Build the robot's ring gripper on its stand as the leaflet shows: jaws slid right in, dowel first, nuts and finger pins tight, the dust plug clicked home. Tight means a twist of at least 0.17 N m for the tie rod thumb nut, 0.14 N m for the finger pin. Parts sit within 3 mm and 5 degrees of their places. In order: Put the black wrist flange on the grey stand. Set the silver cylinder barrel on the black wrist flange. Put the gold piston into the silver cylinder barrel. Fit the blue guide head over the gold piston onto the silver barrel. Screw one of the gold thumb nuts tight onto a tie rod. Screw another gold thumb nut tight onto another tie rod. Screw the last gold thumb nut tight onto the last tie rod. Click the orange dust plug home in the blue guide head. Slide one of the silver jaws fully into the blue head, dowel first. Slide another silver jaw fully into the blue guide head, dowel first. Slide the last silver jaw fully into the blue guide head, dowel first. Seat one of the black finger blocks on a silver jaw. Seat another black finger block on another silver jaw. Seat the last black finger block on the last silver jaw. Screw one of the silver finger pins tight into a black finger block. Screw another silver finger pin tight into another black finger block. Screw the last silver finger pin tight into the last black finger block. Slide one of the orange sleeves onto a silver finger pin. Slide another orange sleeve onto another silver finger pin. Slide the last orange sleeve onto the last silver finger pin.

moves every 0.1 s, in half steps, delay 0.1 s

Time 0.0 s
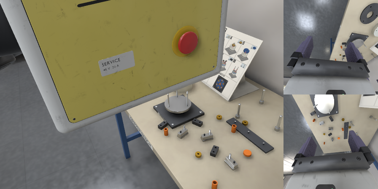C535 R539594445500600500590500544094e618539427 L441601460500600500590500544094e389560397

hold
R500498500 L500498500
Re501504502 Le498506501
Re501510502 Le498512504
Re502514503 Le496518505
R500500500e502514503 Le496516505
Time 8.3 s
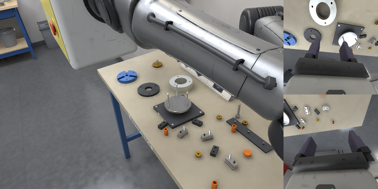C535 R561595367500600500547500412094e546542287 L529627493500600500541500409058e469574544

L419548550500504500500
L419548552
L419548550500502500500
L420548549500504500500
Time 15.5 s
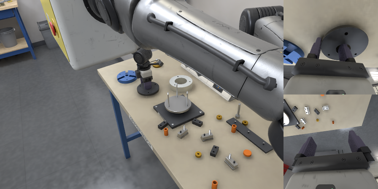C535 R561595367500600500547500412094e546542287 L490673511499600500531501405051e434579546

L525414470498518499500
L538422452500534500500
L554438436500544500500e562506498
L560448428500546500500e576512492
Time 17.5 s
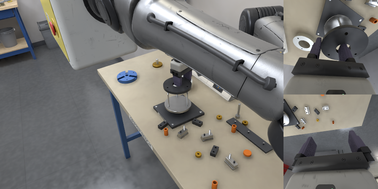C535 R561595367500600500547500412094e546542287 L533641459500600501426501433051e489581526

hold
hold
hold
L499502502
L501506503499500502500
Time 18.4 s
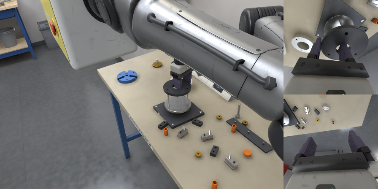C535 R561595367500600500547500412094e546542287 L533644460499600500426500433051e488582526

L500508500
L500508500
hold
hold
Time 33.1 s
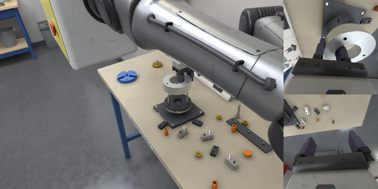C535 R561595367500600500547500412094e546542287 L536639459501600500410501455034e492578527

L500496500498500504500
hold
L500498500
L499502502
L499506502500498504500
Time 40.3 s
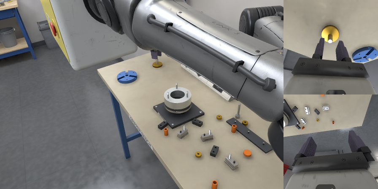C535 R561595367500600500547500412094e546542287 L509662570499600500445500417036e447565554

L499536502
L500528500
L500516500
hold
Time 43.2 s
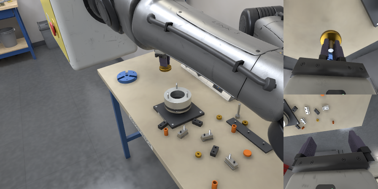C535 R561595367500600500547500412094e546542287 L518643507500600500445500417015e455566552

L518464397e560524472
L516464396e565526466
L516462396e568524461
L516464396e571524456
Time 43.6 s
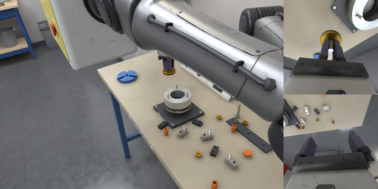C535 R561595367500600500547500412094e546542287 L521636486500600500445500417015e467571546

L518464397500498500500e574524449
L516470396e575526442
L516492405e564530439
L513522419e547534441
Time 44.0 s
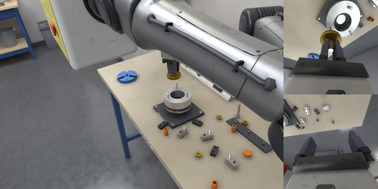C535 R562595367500600500547500412094e546542287 L525630464500600501446500416015e482576536

L506548449
L501560476
L500552496
L501536498
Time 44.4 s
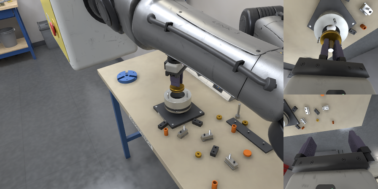C535 R561595367500600500547500412094e546542287 L526640455500600500446500416015e488583526

L502516501
L499504502
hold
hold
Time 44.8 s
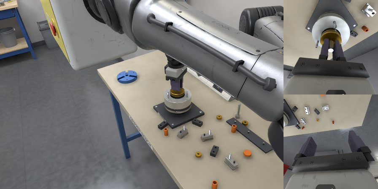C535 R561595367500600500547500412094e546542287 L526643455500600500446500416015e487585525

hold
L502502501
L503506499500502500500
L501508498
L501508498
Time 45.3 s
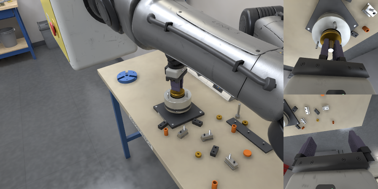C535 R561595367500600500547500412094e546542287 L526645455500600500445500417015e487586525

L500508500498500499500
L500508500
L500508500
L500508500
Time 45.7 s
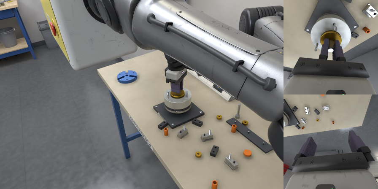C535 R561595367500600500547500412094e546542287 L526647454500600500445500417015e486586524

hold
hold
hold
L502510501
L500522500
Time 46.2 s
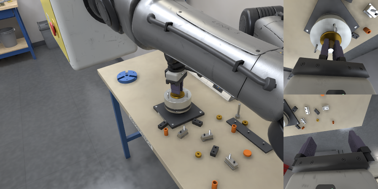C535 R561595367500600500547500412094e546542287 L526648454500600500445500417015e486587524

L500524500
L500518500
L502516501
L500514500
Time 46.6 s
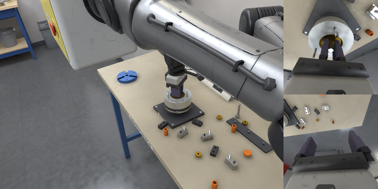C535 R561595367500600500547500412094e546542287 L526653455500600500445500417015e485589523

L500508500
hold
hold
L500498500
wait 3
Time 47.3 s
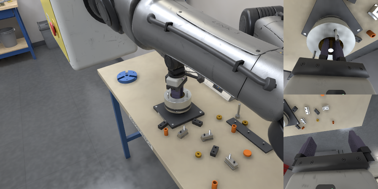C535 R561595367500600500547500412094e546542287 L526655454500600500445500417015e485589522

L500500500500500500510
L500500500500500500507
hold
hold
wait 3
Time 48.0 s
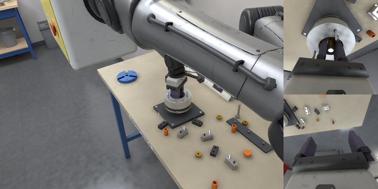C535 R561595367500600500547500412094e546542287 L526655454500600500445500417022e485589522

hold
L500482500
L499460502
L498432504
L494416511
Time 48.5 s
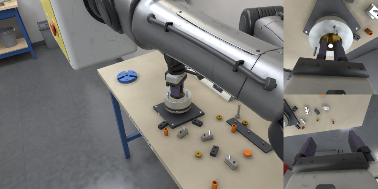C535 R562595367500600500547500412094e546542287 L526649455500600500445500417022e485588523

L481420535
L465442563499498502533
L451478585
L446510591502498501500e420468567
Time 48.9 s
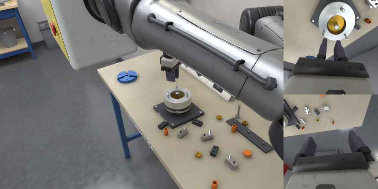C535 R562594367500600500547500412094e546542287 L521635463500600499446499416022e482581532

L445526593502498501500e414468561
L446528594500498500500e410468555
L446528594500498500500e409466549
L445528593500498500500
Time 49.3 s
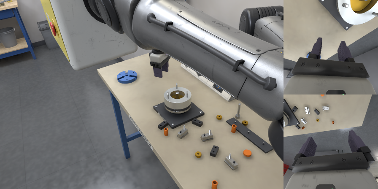C535 R562595367500600500547500412094e546542287 L510640483500600500447500415052e464575545

L445528593500496500500
L446528594
L446528594
L447528592500498500500
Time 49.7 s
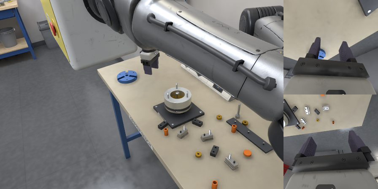C535 R561595367500600500547500412094e546542287 L499646502500600500448500414055e446567552

L447528592
L447526592502498501500
L445526593502498501500
L445528593500496500500
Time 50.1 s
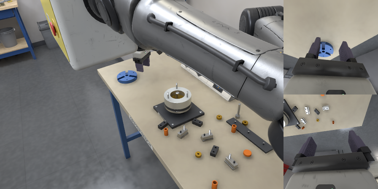C535 R561595367500600500547500412094e546542287 L488651521500600500449500414055e431560555

L447528592e461466505
L450528587500498500500
L461536570
L471544548
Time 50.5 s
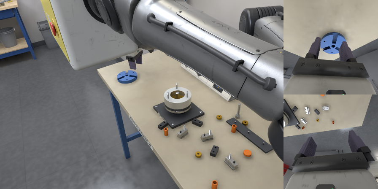C535 R562594367500600500547500412094e546542287 L477657540500600500451500413055e422553556

L488544523
L496534507
L500520500
hold
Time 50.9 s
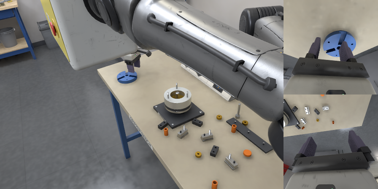C535 R562594367500600500547500412094e546542287 L474665545500600500451500413055e423556555

hold
hold
L501508498500498500500
L502518496500496500500
L502522496
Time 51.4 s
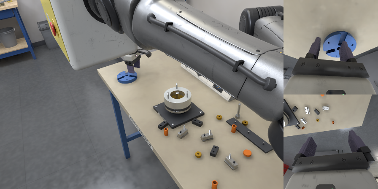C535 R561595367500600500547500412094e546542287 L474666545500600500451500413055e424557555

L502518496
L501510498501498498500
hold
hold
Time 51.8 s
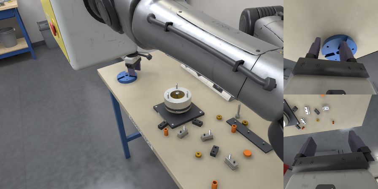C535 R562595367500600500547500412094e546542287 L474670544500600500453500412055e425559555

hold
hold
L497504501501502503500
L497508501
L500512500
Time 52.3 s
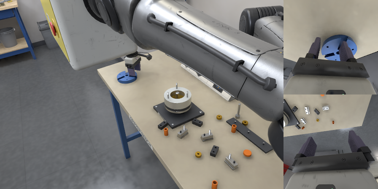C535 R561595367500600500547500412094e546542287 L474670544500600500453500412055e425560555

L500512500
L500512500
L500510500
L500510500
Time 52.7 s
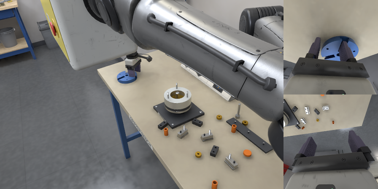C535 R561595367500600500547500412094e546542287 L474673544499600500452500412055e426561554

L500510500
hold
hold
hold
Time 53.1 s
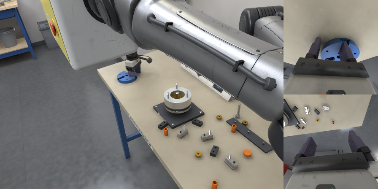C535 R562595367500600500547500412094e546542287 L474675544499600500452500412055e427563554

L500500500500500500460
L500500500500500500460
L500500500500500500460
hold
L501500503500500500460
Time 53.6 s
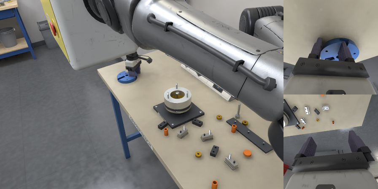C535 R561595367500600500547500412094e546542287 L474675544499600500452500412048e427563554

L501500503500500500490
L502500501500500500490
L500500500500500500490
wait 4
L500482500
L501462498
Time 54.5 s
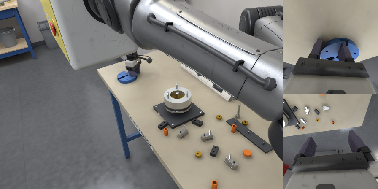C535 R562595367500600500547500412094e546542287 L474675544499600500452500412047e427563554

L508444493500498500500
L517438480499494502500
L532446456499486502500
L545458436499478502500
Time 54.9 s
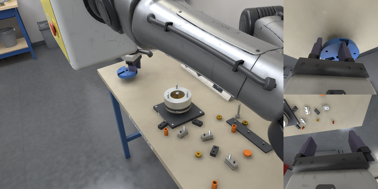C535 R561594367500600500547500412094e546542287 L476664541500600500455500411047e424557555

L556464423500474500500e534516500
L561462419499474502500e546520499
L561460417499474502500
L562460415499474502500
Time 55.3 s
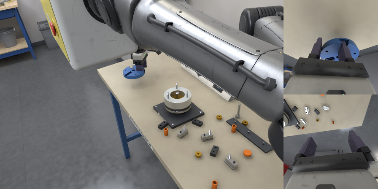C535 R561595367500600500547500412094e546542287 L488656525499600500472500404047e429560555

L561460414499472502500
L562460415499472502500
L561460417497474501500
L561462417498474499500e572532479
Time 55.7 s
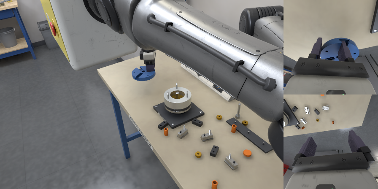C535 R561594367500600500547500412094e546542287 L501648507499600501492501400047e440567553

L560462416500474500500e578532475
L562460415499474502500e582534468
L562458415497472501500e580534463
L559460418497472501500e579532458
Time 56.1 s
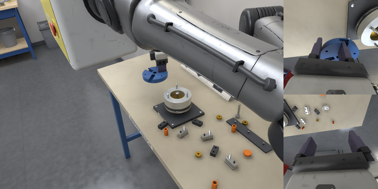C535 R561594367500600500547500412094e546542287 L513640490499600500511500401047e456574547

L558462420499474502500e580528454
L556464423499476502500e577524452
L550470434497476501500e564520455
L539484446497478501500e548520460
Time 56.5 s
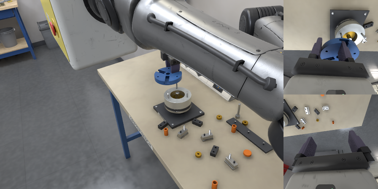C535 R562594367500600500547500412094e546542287 L525633473499600500530500405047e473580538

L528510460497486501500e531520467
L519532472e519520472
L510538485e505516482
L503530495e498512490
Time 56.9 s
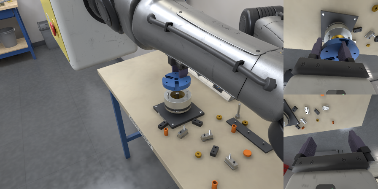C535 R561595367500600500547500412094e546542287 L531637466499600499538500408047e480585530

L500516500e495506497
Le497502501
hold
hold
L500498500
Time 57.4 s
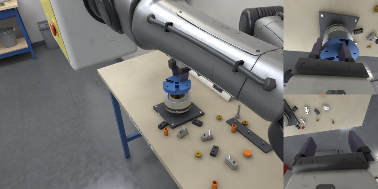C535 R561595367500600500547500412094e546542287 L531640466499600499538500408047e480586529

L500502500
L500506500
L501506498
L501506498
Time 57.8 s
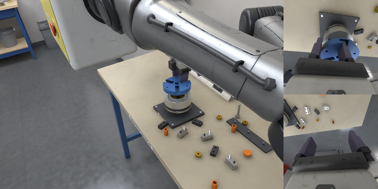C535 R561595367500600500547500412094e546542287 L531641466499600499538500408047e480587529

L500508500
L500508500
L500508500
L499508502
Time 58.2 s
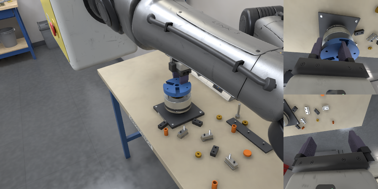C535 R561594367500600500547500412094e546542287 L531643465499600499538500408047e480588528

L499504502
hold
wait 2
L499506502
L499516502
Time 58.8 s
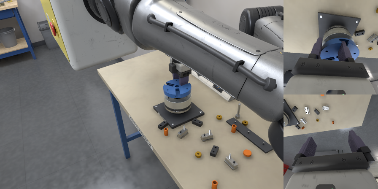C535 R562594367500600500547500412094e546542287 L531644465499600499538500408047e479588528

L499520502
L499516502
L499514502
L499512502
